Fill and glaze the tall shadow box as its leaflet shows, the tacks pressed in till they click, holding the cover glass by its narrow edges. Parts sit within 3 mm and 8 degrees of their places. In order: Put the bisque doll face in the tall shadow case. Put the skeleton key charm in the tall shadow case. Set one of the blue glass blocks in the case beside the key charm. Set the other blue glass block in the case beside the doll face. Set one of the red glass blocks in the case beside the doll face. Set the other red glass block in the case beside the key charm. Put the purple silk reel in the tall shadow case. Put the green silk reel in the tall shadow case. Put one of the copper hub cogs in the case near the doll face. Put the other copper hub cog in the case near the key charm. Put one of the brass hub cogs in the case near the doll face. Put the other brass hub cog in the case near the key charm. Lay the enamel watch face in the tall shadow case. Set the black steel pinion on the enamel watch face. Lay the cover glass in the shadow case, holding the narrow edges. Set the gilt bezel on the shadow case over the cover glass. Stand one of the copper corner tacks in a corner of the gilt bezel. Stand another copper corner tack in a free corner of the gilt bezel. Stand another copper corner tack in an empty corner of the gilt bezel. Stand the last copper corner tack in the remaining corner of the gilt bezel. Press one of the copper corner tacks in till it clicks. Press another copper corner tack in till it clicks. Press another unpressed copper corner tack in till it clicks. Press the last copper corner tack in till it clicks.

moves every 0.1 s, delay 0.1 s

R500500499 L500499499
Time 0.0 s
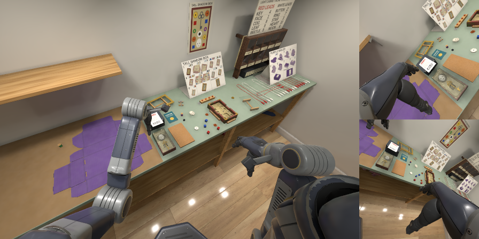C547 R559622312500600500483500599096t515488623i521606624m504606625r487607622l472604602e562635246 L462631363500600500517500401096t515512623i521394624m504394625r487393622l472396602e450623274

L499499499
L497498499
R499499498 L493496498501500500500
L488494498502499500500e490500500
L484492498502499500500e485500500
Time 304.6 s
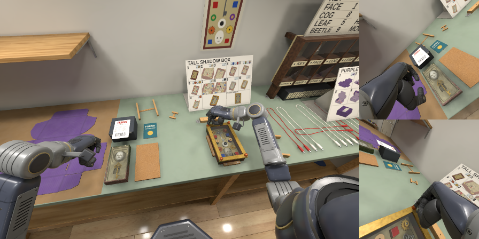C547 R539638372468594514426466559000t521544581i518546624m507544575r490540566l478539560e583623279 L423620312500600500502500400009t518470607i518436608m507456574r490460566l478461559e398618232

R500513499
R499514499i499503501
R499515499
hold
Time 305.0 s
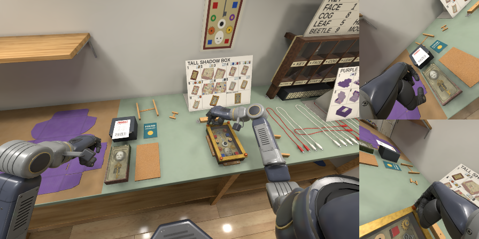C547 R539638372467593515427465559000t521544581i517548625m507544575r490540566l478539560e583623279 L423620312500600500502500400009t518470607i518436608m507456574r490460566l478461559e398618233

Ri499503501
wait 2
R499506499
R500498500
R505488501
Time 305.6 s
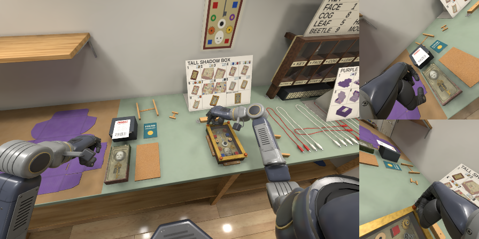C547 R539637371468594513426467559000t521544581i517549625m507544575r490540566l478539560e583622279 L423620312500600500502500400009t518470607i518436608m507456574r490460566l478461559e398618232

R514480501
R528484502i500499500
R541494504
R547499507i500498499e516486505
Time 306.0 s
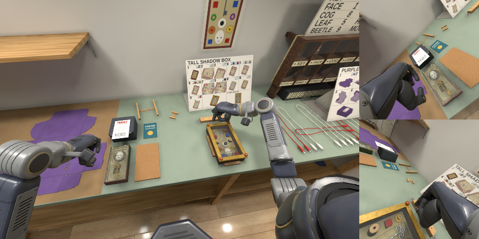C547 R553632373468594513426467559000t521544581i517549625m507544575r490540566l478539560e588619281 L423619312500600500502500400009t518470607i518436608m507456574r490460566l478461559e398618232

R545500507i500499500e516485506
R535502505e511489506
R523504503e506493504
R512505501
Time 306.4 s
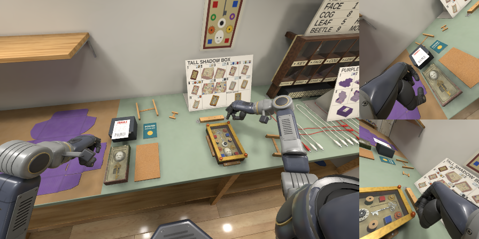C547 R566633375468594513426467559000t521544581i517548625m507544575r490540566l478539560e593614283 L423619311500600500502500400009t518470607i518436608m507456574r490460566l478461559e398618231

R504505499
R500504499
R499502499
hold
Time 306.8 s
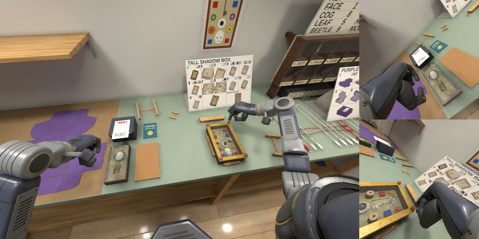C547 R567635376468594513426467559000t521544581i517548625m507544575r490540566l478539560e593614283 L423620311500600500502500400009t518470607i518436608m507456574r490460566l478461559e398618231

hold
hold
R500501498
R501503498
R501504498
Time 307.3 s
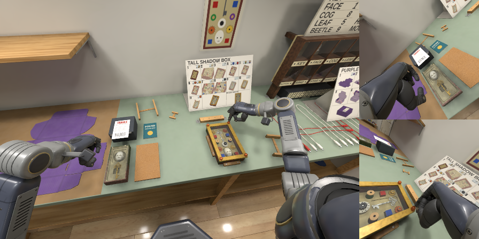C547 R567636375468594513426467559000t521544581i517548625m507544575r490540566l478539560e592614283 L423620311500600500502500400009t518470607i518436608m507456574r490460566l478461559e398618231

R500504498
R500505498
R500506498
R500507499
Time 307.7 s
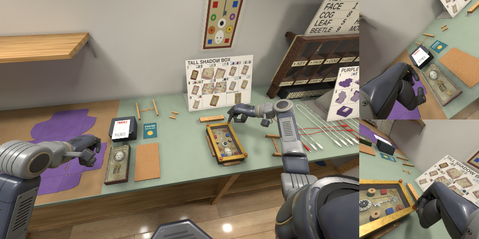C547 R567637375468594514426466559000t521544581i517549625m507544575r490540566l478539560e592615282 L423620312500600500502500400009t518470607i518436608m507456574r490460566l478461559e398618232

R500510499
R500512499
R500513499i500498499
R500514499
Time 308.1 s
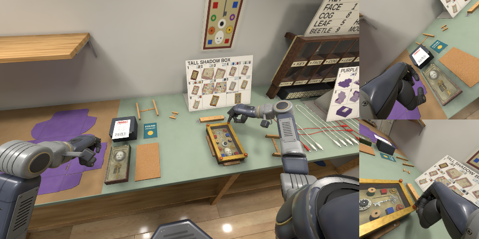C547 R568638376467593515427465558000t521544581i517549625m507544575r490540566l478539560e592615283 L423620312500600500502500400009t518470607i518436608m507456574r490460566l478461559e399618232

R500515499i500497499
hold
Ri500499500
Ri501497499
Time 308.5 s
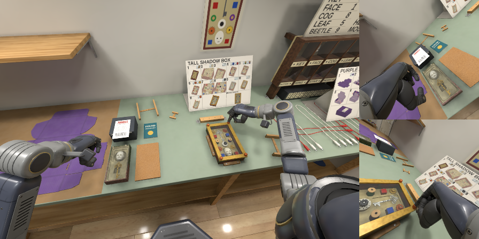C547 R568638376467593515427465558000t521544581i517549625m507544575r490540566l478539560e592615283 L423620312500600500502500400009t518470607i518436608m507456574r490460566l478461559e399618233

hold
R499514498
R499506498i500496499
R499496498
R498482497499500499500
R496469493499501498500
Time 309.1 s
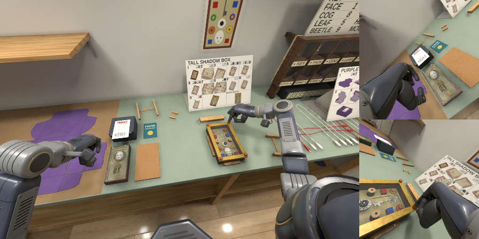C547 R567636375468594513426467559000t521544580i518546624m507544575r490540566l478539560e592615282 L423620312500600500502500400009t518470607i518436608m507456574r490460566l478461559e398618231

R489467483498504497500i500501500e506500491
R480474473497507497500
R474481467497509496500
R471485464496510495500
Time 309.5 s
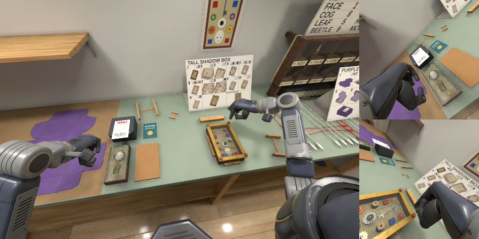C547 R560623365475596512431473567000t521543580i518545623m507544575r490540566l478539560e592618276 L423619311500600500502500400009t518470607i518436608m507456574r490460566l478461559e398618232

R471486463496511495500
R471486462496511496500
R471486462495511496500
R471486462495510495500e496503497
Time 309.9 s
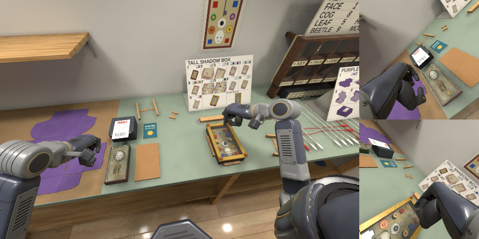C547 R549618350483598511441481578000t521543581i518544623m507544575r490540566l478539560e587624269 L423619312500600500502500400009t518470607i518436608m507456574r490460566l478461559e398618232

R470486462495510495500e499499504
R471486462495511495500
R471487463495511495500
R472487464496510495500
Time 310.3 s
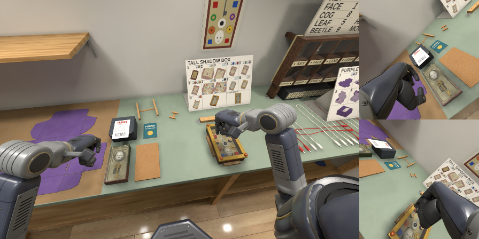C547 R535612331493600505455492589000t521543581i518544623m507544575r490540566l478539560e587623274 L423620312500600500502500400009t518470607i518436608m507456574r490460566l478461559e398618232

R475488467496509496500e507478538
R478490471496508497500e511469543
R484493479497506497500e507470538
R490495486498504498500e503476527
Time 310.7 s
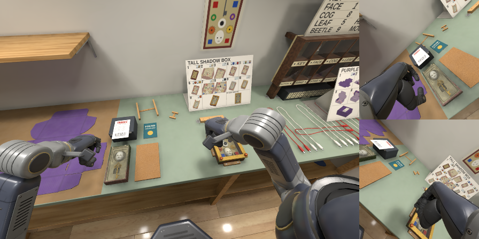C547 R525607319500600501466499594000t521543581i518544623m507544575r490540566l478539560e590611291 L423619312500600500502500400009t518470607i518436608m507456574r490460566l478461559e398618232

R495497492e502487514
hold
hold
hold
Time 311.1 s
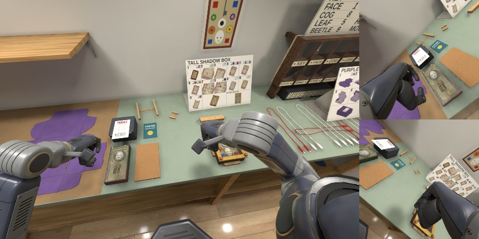C547 R524606317500600500468500595000t521543581i518544623m507544575r490540566l478539560e590608294 L423619312500600500502500400009t518470607i518436608m507456574r490460566l478461559e398618232

Ri499505502
Rt500501508i498513504m499499504r500500501
Rt498492529i499529506m498505522r500499513l500498505
R500500499500501500500t496468542i500543503m498528543r499507537l500500526
Rt495449535i504547498m499552545r497544554l497525546
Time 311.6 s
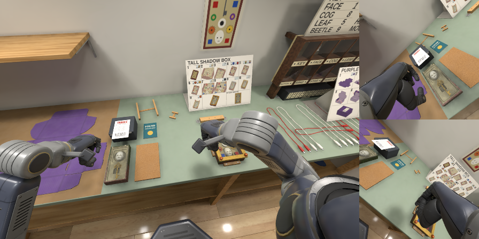C547 R524607317500600500468500595000t520542598i516563628m504544588r490538573l478538563e590608294 L423619312500600500502500400009t518470607i518436608m507456574r490460566l478461559e398618232

R501499499500500500500t496453517i503534496m501551529r497561543l493559539
R501499499t498470501i503519496m499535509r499554519l494563518
Rm499519500r500532500l498540499
R500500499t500496499r500514498l501515495
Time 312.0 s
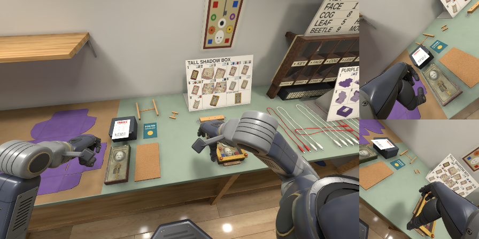C547 R524606317500600500468500595096t515491624i520604625m505598626r487597623l472595607e590608294 L423619312500600500502500400009t518470607i518436608m507456574r490460566l478461559e398618232

Rl500506497
hold
hold
hold
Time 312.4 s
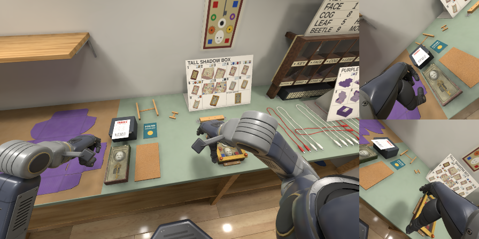C547 R524607317500600500468500595096t515488623i521605624m504606625r487607622l472604603e590608294 L423619312500600500502500400009t518470607i518436608m507456574r490460566l478461559e398618232

hold
hold
hold
hold
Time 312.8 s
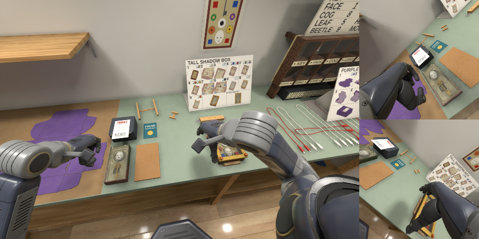C547 R524607317500600500468500595096t515488623i521605624m504606625r487607622l472604602e590608294 L423619312500600500502500400009t518470607i518436608m507456574r490460566l478461559e398618232

hold
hold
hold
hold
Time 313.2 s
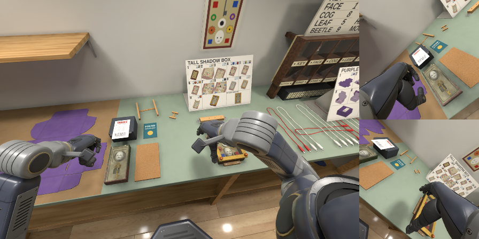C547 R524607317500600500468500595096t515488623i521605624m504606625r487607622l472604602e590608294 L423619312500600500502500400009t518470607i518436608m507456574r490460566l478461559e398618232

done
